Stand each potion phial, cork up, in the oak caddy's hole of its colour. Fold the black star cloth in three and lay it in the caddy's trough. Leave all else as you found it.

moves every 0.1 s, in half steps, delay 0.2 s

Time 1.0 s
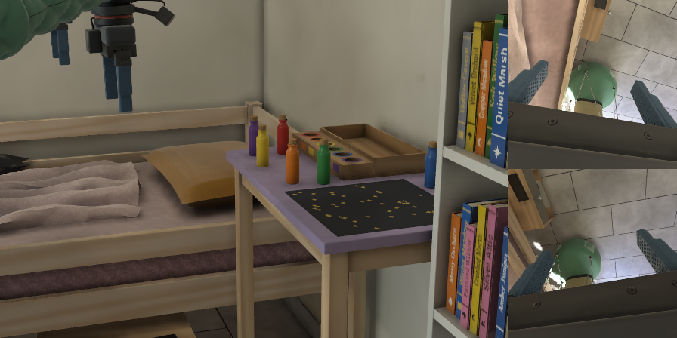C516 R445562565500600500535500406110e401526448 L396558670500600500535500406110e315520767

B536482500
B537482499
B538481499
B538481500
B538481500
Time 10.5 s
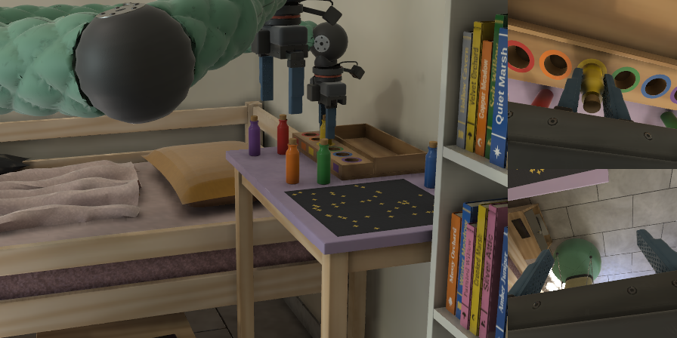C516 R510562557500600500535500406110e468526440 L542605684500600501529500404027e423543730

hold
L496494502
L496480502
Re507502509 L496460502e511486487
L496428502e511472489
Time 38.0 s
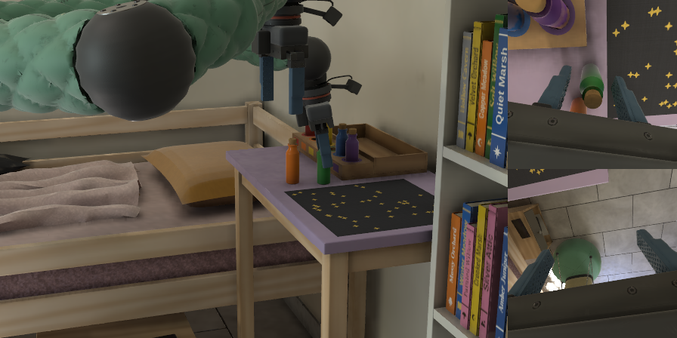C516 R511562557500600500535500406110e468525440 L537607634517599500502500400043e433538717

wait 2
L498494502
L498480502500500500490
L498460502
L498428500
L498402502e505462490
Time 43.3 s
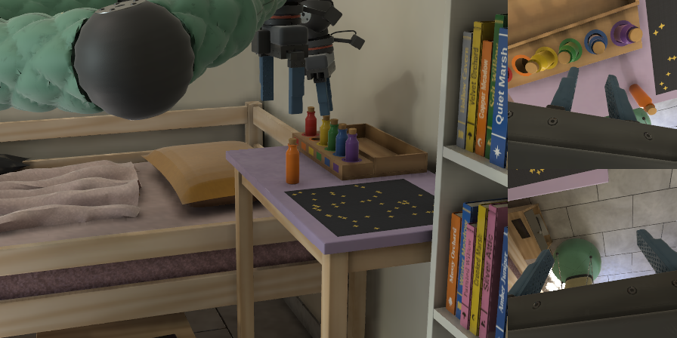C516 R511562557500600500535500406110e468525440 L538587660513599497477500403036e423530730

L437508418503502512500
L441508421503502512500
L457500442501500510500
L471502463
L483500485500500504500
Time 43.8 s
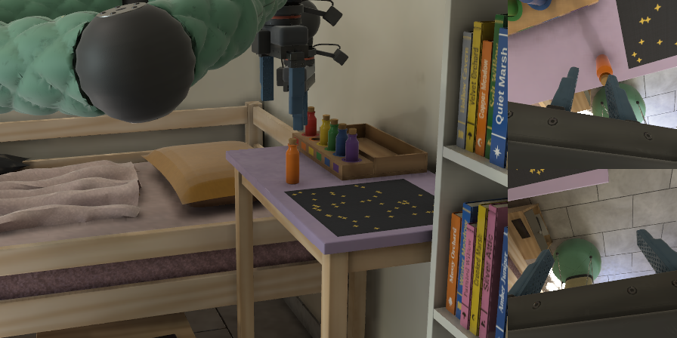C516 R511562557500600500535500406110e468526440 L523590638502600500476501403036e427529724

hold
hold
hold
L498512500500500500520
L498532500
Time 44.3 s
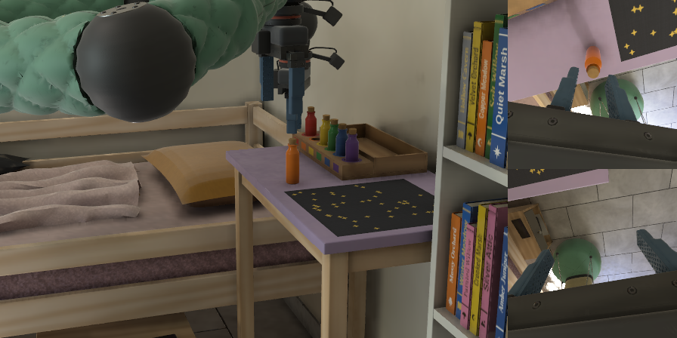C516 R511562557500600500535500406110e468526440 L520590635499600500476500403036e428530723

L498556500498500498500e506534495
L498568500e506540495
Re507504509 L496560500e509538491
L496546500e509532489
L498520500
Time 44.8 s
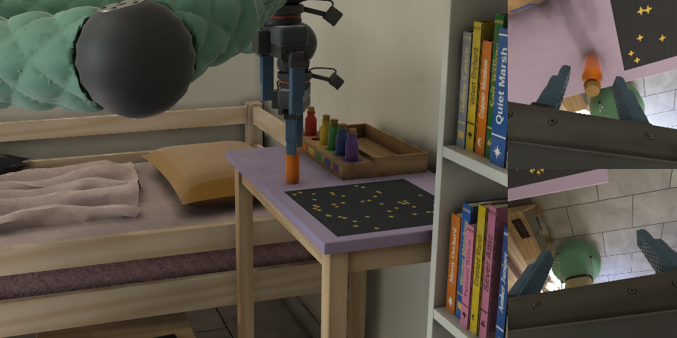C516 R511562557500600500535500406110e468525440 L520603635500600500476500403056e429535723

L498500502
L496496502
hold
L498496500500498500463
hold
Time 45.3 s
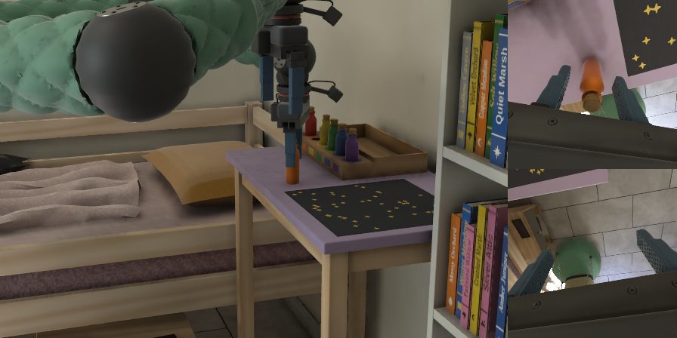C516 R511562557500600500535500406110e468526440 L520607635500600500476500403056e429538723

hold
hold
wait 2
L498494502
L498480502500500500490
L498460502
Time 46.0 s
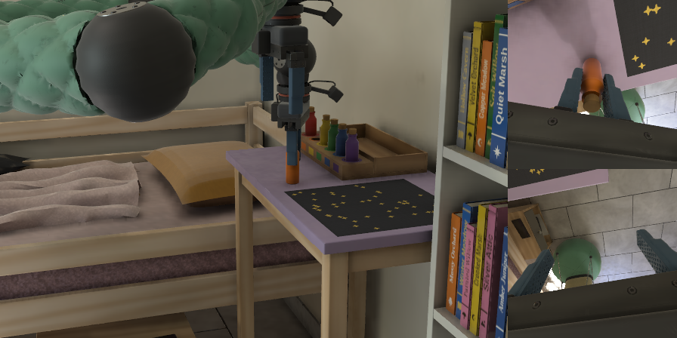C516 R511562557500600500535500406110e468526440 L520607635500600500477500403027e429538723

L498426500
L498400502e503462494
L497384506e503452492
L501390516e498452496
L512420547e492470505
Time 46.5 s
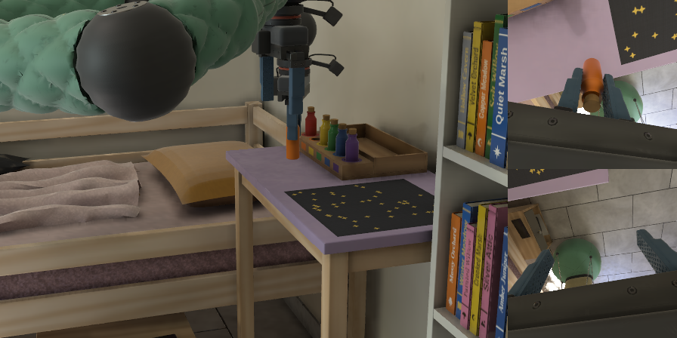C516 R511562557500600500535500406110e468525440 L520591635500600500477500403026e428532723

L525452584e485488517
L529484605e482508523
L530492613e482510523
L529496609e487510517
L531496611e487510515
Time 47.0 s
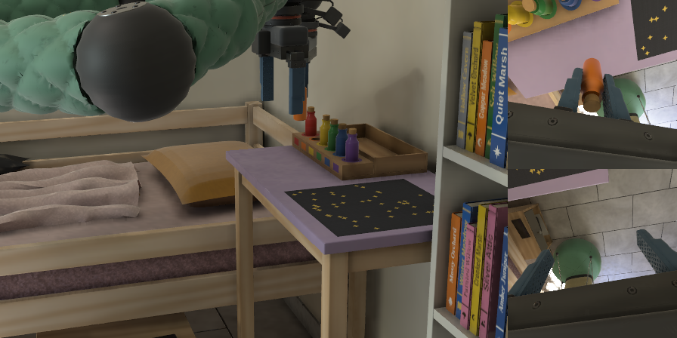C516 R511562557500600500535500406110e468526440 L525577653500600499477499403026e424524728

L531496609e493514509
L529496609e497514506
L529498605e500514502
L526504597e506514497
L520520574e506518495
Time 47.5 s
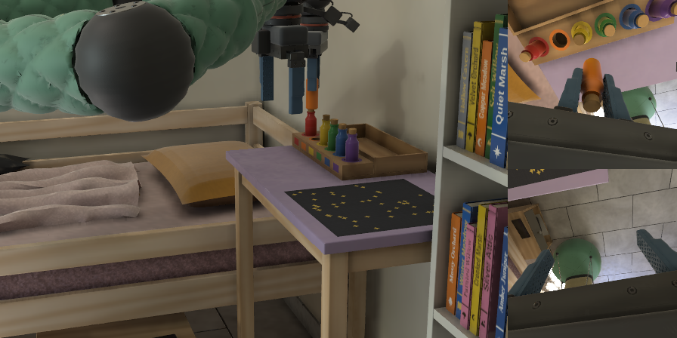C516 R511562557500600500535500406110e468526440 L534577682500600500477499403026e418525734

L512538551
L506554527
L499562510
L498558502
L496542500
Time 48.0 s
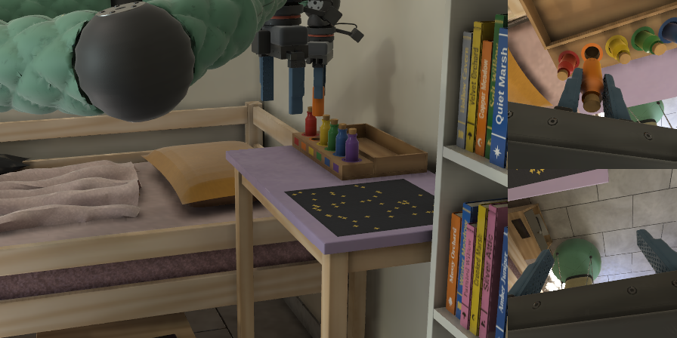C516 R511562557500600500535500406110e468526440 L538586696500600500477500403026e417529736

L496520500
L498504500
hold
hold
L496506500
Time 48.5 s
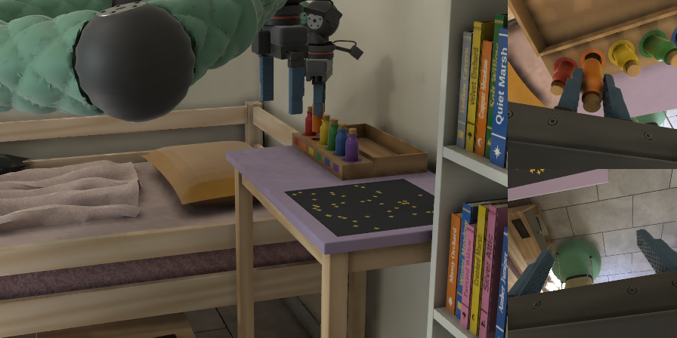C516 R511562557500600500535500406110e468526440 L538594696500600500477500403026e417534736

L498514498e511510487
L498522500
L498526500
L496530500
L498528500
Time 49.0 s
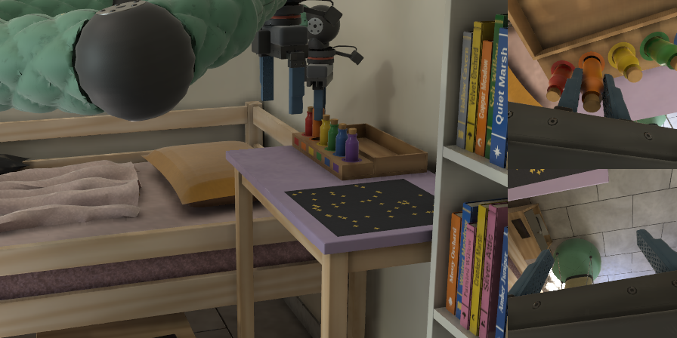C516 R511562557500600500535500406110e468526440 L538598696500600500477500403026e417535736

L498524502
L496520502
L496510502
hold
hold
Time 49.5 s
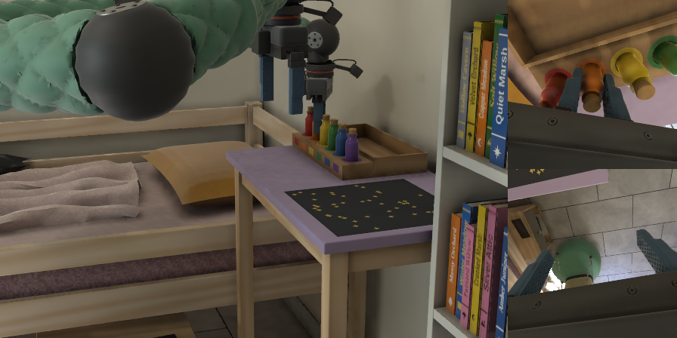C516 R511562557500600500535500406110e468526440 L538605696500600500477500403026e417539736

R498498502500500500460 L498500500500500500510
R498496502500500500460
R498496502500500500460
R496496502500500500468
hold
hold
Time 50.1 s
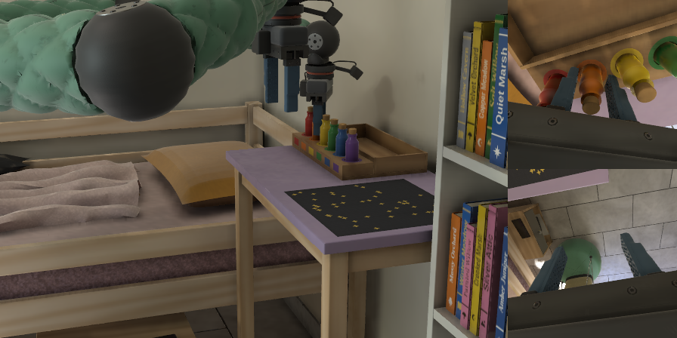C516 R511562557500600500535500406064e468526440 L538606696500600500477500403036e418539736

R506500503500506498500 L498486502
R517506508500514498500 L498470502
R531514513500524498500e517506517 L498444500e511478487
R543520518500532498500 L498416498e511466487
R551522518500538496500 L504408478500506500500e524464474
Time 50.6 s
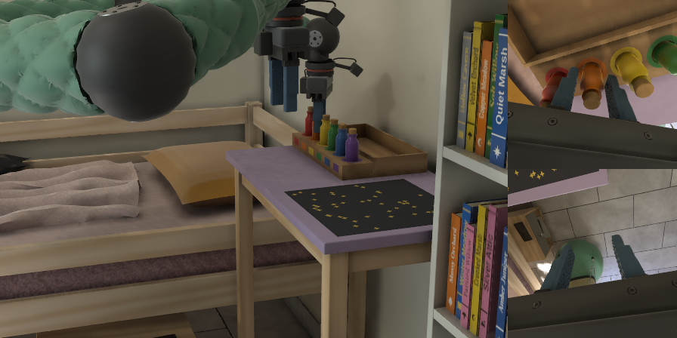C516 R512563558500600500530500405050e468526440 L538603696500600500477500403036e417538736

R553524519500540496500 L512428449500516500500e538476459
R553528517500540496500 L521462421500528500500e551492444
R555524517500540496500 L526478412500534500500e553500438
R553524519498540496500 L526488406500538500500e556506433
R550524520498538496500 L526494408500540500500e554512430
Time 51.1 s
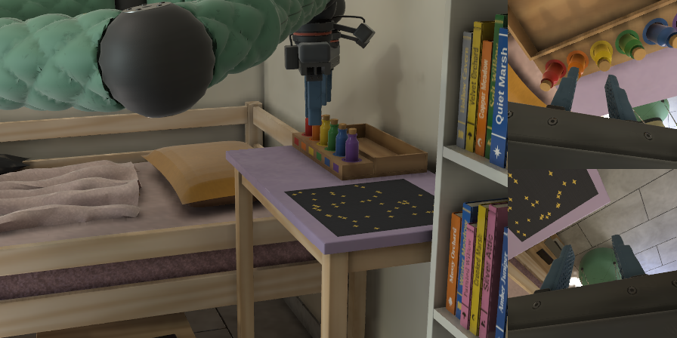C516 R526570562502600500498500400050e473526447 L541586686500600500467500406036e422529731

R552522521498540496500 L526498406500542500500e557512425
R553524519500540496500e528518543 L524504406500540500500e555516422
R553524517498540496500 L524508404500540498500e555518420
R551526516498540496500 L524514408500540498500e551520420
R553522519498540496500 L526516412498540500500e549520416
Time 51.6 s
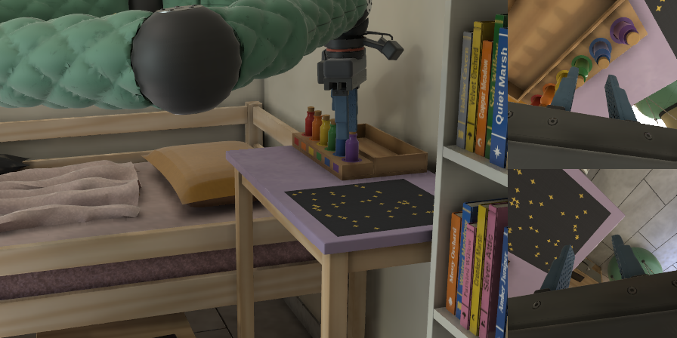C516 R540577567504600498462500407050e479528456 L549585662499600500436500424036e433529716

R551524518498538496500 L524522412498538500500e548526414
R551522518498538496500 L524522412500538498500e548528410
R551522518498540496500 L524524412500540498500e546530406
R551522516496540496500 L521522423500534500500e538528411
R553524519496540496500 L513516443500526500500e528522426
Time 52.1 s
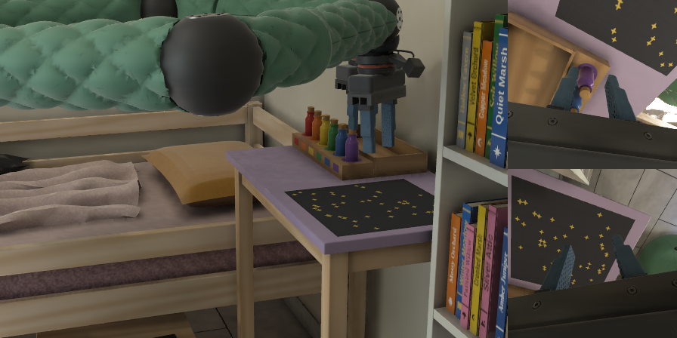C516 R555585571505600494432499427050e485530466 L556591638500600500413500451036e444532698

R551526518498538498500 L507508468500514498500
R551524518498538498500 L501500488500506498500
R545516518496534498500e525510564
R535516515496530498500e519510556 L496496502
R523508508498520498500
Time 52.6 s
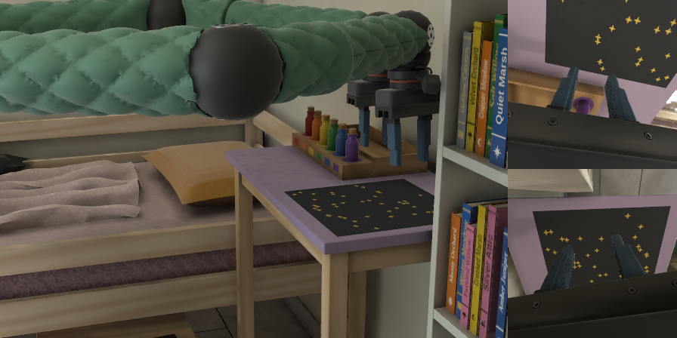C516 R569592575504599490410499455050e491533479 L560595625500600500405500470036e449535687

R510506503
R502498500500502498500
hold
hold
hold
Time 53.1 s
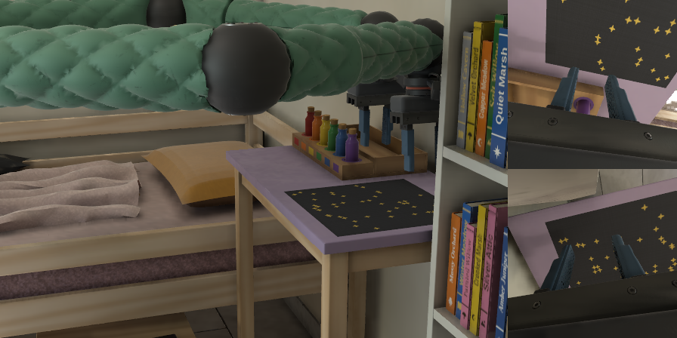C516 R575595577503599488405499470050e493534485 L560595624500600500405500470036e449534687

hold
R496492502
L496498502
hold
hold
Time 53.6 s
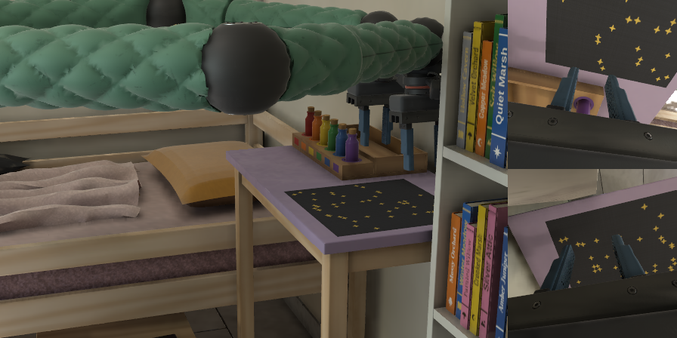C516 R575594578504599488405500470050e493533485 L560595625500600500405500470036e449534687

hold
R496510502502500500500 L498510502498500500514
R496526502504500500500 L498526502498502500500
R496550500506502503500 L498548502
R498564500508502503500 L498560500
R498564500 L498560502
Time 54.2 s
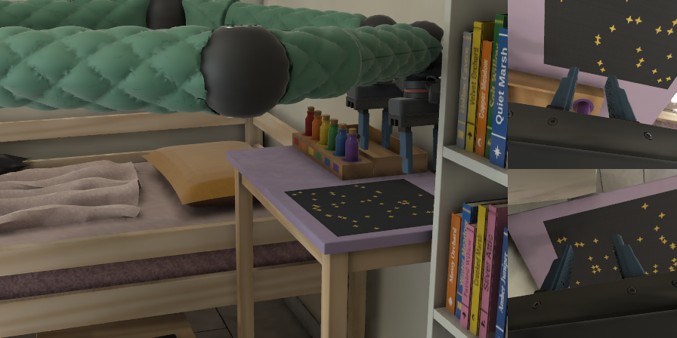C516 R574597578503599490405500470050e493535484 L560598625500600499405500470042e449536687

R498546502 L496546502500502498500
R496538504 L496536502
R496536502 L494536499
R496534500 L496532500
R498528500 L498526500
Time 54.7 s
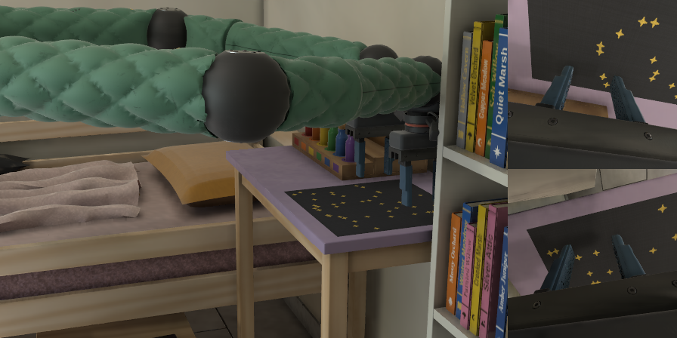C516 R575612578502600493404500471050e493542484 L560612625500600500404500471050e449544687

R498512502 L498514502
R498502502
hold
hold
R492502499500500500496 L492502499500500500496
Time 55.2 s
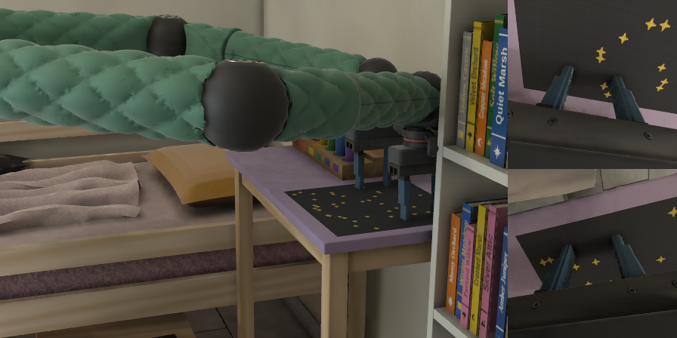C516 R574618578502600493404500471050e493545484 L560618625500600500404500471050e449548686

R486502497 L486502497
R482502496 L482502496
R482502496500500500496 L482502496500500500496
R484502497500500500496 L482502496e503508490
R482502496500500500496 L482502496500500500496e503506492
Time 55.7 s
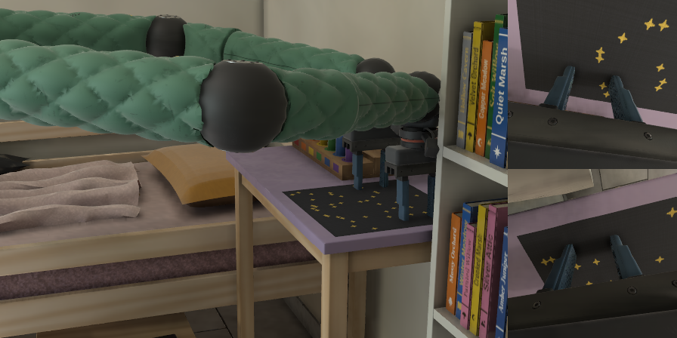C516 R573618577502600493404500471046e492545483 L558618624500600500404500471046e448548688

R482502496500500500496e500504502 L482502498
R484502497500500500496 L484502499500500500496
R490502497500500500496 L488502499
R492502499498500500496 L492502499500498500496
R496502500498500500496
